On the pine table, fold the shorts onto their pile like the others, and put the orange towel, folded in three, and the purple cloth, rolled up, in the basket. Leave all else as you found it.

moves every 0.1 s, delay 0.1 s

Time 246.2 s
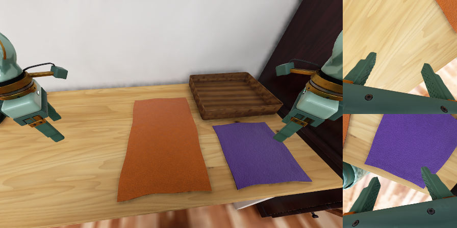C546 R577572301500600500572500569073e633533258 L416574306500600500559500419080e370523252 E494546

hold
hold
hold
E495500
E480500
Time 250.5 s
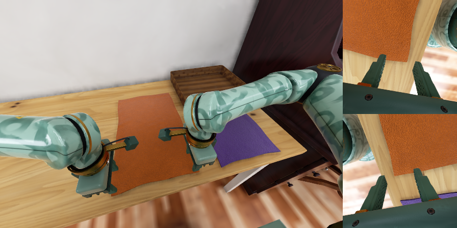C546 R517601293501600500477500597048e586543313 L457600279500600500523500403048e388530267 E486546

hold
R500501500 L500502500
R501511500 L500511499
R501522500 L500522498
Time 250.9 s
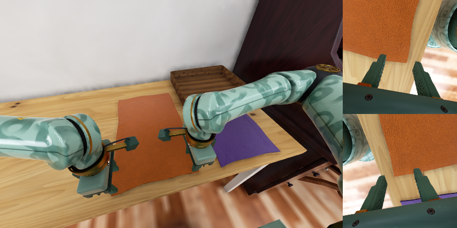C546 R516601293500600500478500597048e586543313 L457601279500600500523500403048e388530267 E486546

R501529500 L501528498
R500527500 L501527498
R501520499 L501520498
R500513499 L500513499
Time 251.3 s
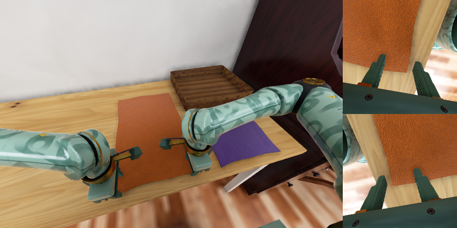C546 R517613293501600500477501597048e586552312 L457613278500600500523500403048e389538269 E486546

R500510500 L500509499
R500508499 L500508499
R500505499 L500505499
hold
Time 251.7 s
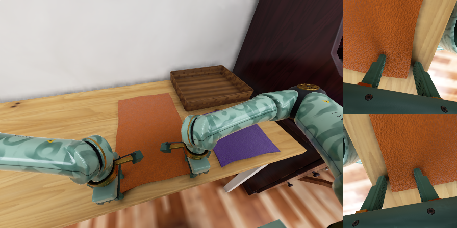C546 R517616293500600500478500597048e587555312 L457616278500600500523501403048e389542269 E486546

hold
hold
R501502499499500500492 L500502499499501499492
hold
R500502499 L500502499499500500497
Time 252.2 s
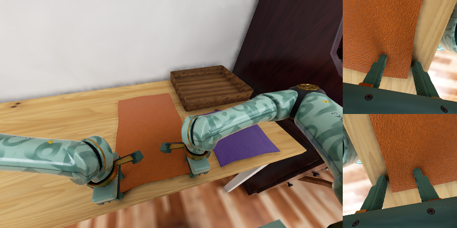C546 R517617293500600501478499597042e587555312 L457616279500600501523501403041e389542269 E486546

R500502499499500500497
hold
hold
R501502498499500500490 L500502498498500500490
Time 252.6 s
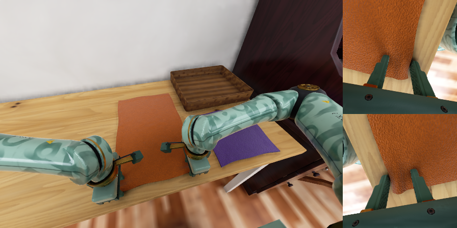C546 R517617294500600501478499597038e587555312 L457616279500600501523501403038e389542269 E486546

R501502498499500500490 L500502498498500500490
R501502498499500500504 L500502498499500500503
hold
R500502499499500499490 L500502500499500500490
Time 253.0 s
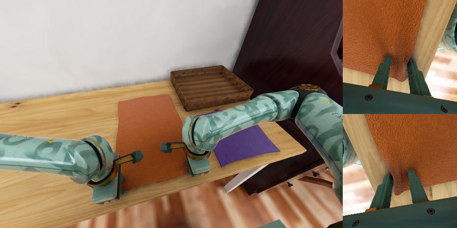C546 R517617293500600501478499597032e587556312 L457616278500600501523501403032e389542269 E486546

R500502500499500499490 L500502500499500499490
hold
hold
R501502499499500500490 L500502499499500500490
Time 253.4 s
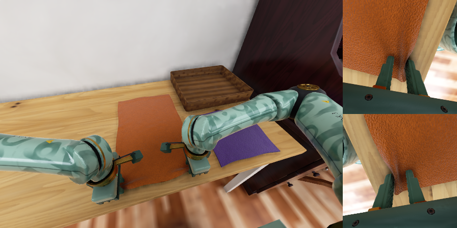C546 R517616293500600501478499597023e587555312 L457616279500600501523501403022e388542269 E486546

R501502499499500500490 L500502499499500500490
hold
L500502498499500500503
R501502498499500500493 L500502498499500500495
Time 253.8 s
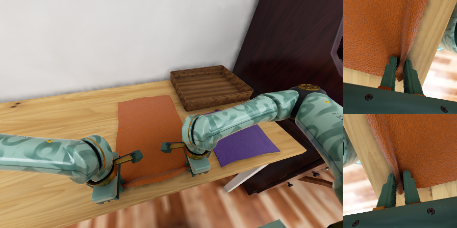C546 R517616293500600501477499597014e587555312 L457616279500600501523501403013e388542269 E486546

R500502498499500500493
hold
R501502499
L500502499500500500495
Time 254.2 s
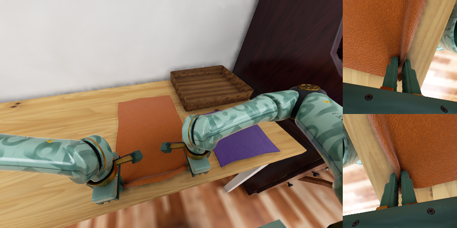C546 R517616293500600500477499597007e587556312 L457616278500600500523500403009e388542269 E486546

L500502499500500500495
L500502500
hold
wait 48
R501494497498500499500 L500493497498500500500
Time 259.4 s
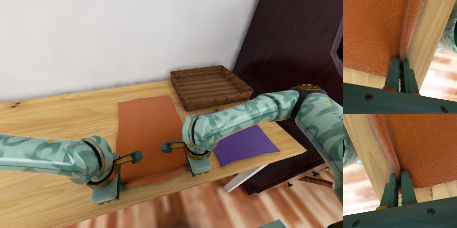C546 R517616293500600500477500597007e587556312 L457616278500600501523501403005e389542269 E486546

R502485494497500499500 L501485495497500500500
R502479492497499499500 L501479494496500499500
R502477491496499499500 L501478493496500499500
R502474491495500498500 L501475491495500499500
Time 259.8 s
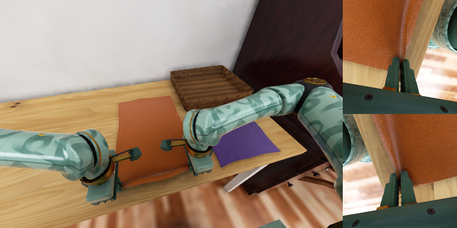C546 R517610291501600497477503597006e587551312 L458610276501600496523496403005e388538269 E486546

R503472490494500498500 L502472489494500499500
R504471488493500498500 L502471488493500499500
R504471488493500498500e500482500 L502471488493500499500
R502473491494500498500 L501473492493500499500
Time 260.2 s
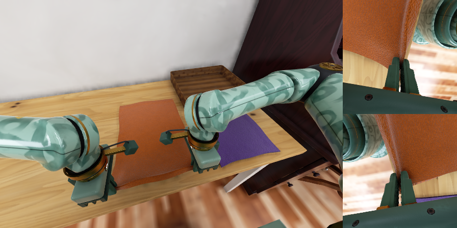C546 R518598287503599488477512597006e587542313 L459598272503599488523488403005e388530267 E486546

R501475495495500498500 L501476495494500499500
R501477497495500499500 L500477497495500499500
R501478498495499499500 L500478498496500500500
R501486498 L500486498497500500500
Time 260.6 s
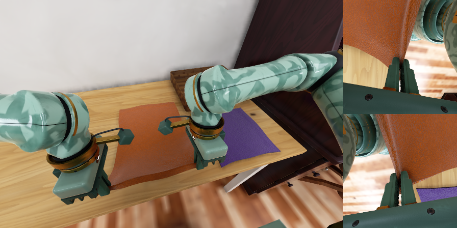C546 R519588285504598481477520595006e587535313 L459587270505598481523480405005e387523265 E486546

R500495499499500499500
hold
hold
hold
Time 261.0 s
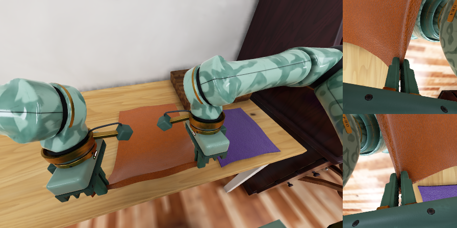C546 R519585284505598479477522595006e587532313 L459585270505598479523478405005e388520264 E486546

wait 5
B502500500
B506500500
B511500500
B515500500
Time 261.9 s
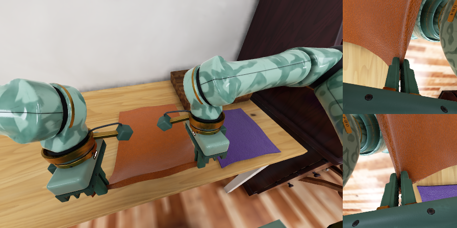C546 R519585284505598479477522595006e587533312 L459585270505598479523479405005e388520264 E486546

B515500500
B512500500
B507500500
hold
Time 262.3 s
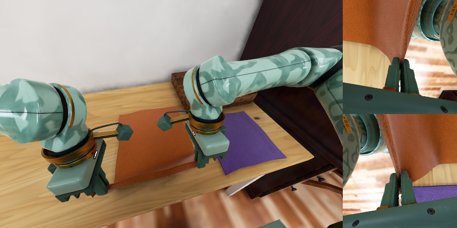C546 R519585284505598479477522595006e587533312 L459585270505598479523478405005e388520263 E486546

hold
hold
hold
R498504508498500500500 L498504508498500500500
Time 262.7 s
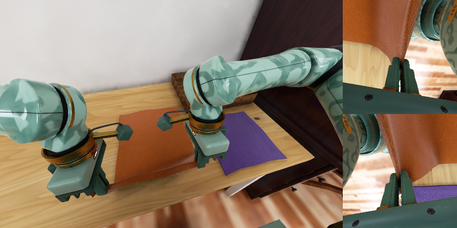C546 R519585284505598479477522595006e587533313 L459585270505598479523478405005e388520264 E486546

R497507516497500499500 L497508516497500499500
R496509521496500499500 L496510520496500499500
R496510521496500499500 L495510520496500499500
R496511518497500499500 L496511518497500499500
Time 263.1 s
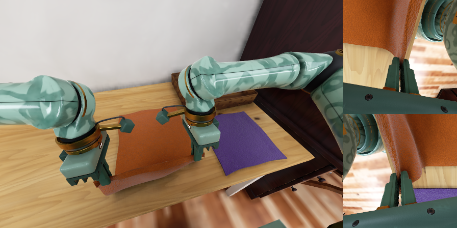C546 R517588291506596474477527594006e587535313 L458589277506596474522474406005e388524265 E486546

R496512516497500499500 L497512516497500500500
R496513515 L497513515497500500500
R497514516498500500500 L497514515497500499500
R496514516497500499500 L496514516498500499500
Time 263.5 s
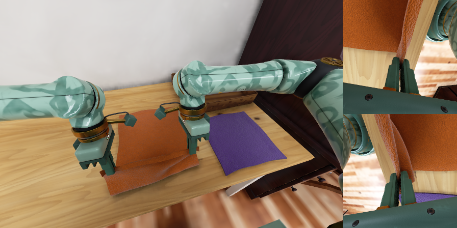C546 R516594298507595470478531592006e585540314 L456594284507595469522469408005e389528268 E486546

R496514516497500499500 L496513516498500499500
R496513515498500499500 L497513515497500499500
R497513515498500500500 L497513515497500500500
R496513515497500500500 L497513516498500500500
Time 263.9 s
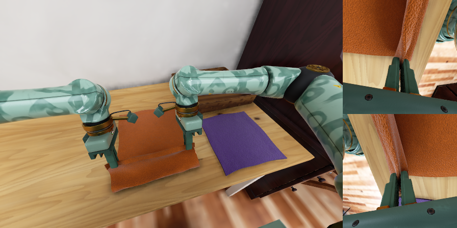C546 R514600305509594466478535591006e582544315 L455600290508593465522464409005e391534270 E486546

R496513516 L497513516498500499500
R496513516498500499500 L497513516497500499500
R496513516498501499500 L497513516
R496513516497500499500 L497513516498500500500
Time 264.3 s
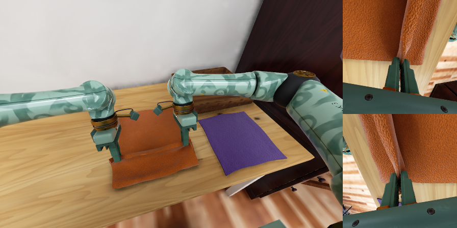C546 R513606312509592462478539589006e579548315 L453606298509592462521460411005e394538273 E486546

R496513516498500500500 L496513516498500499500
R496513516498500500500 L496513516497500499500
R497512515498500499500 L497512514
R498507509 L499508509499500500500
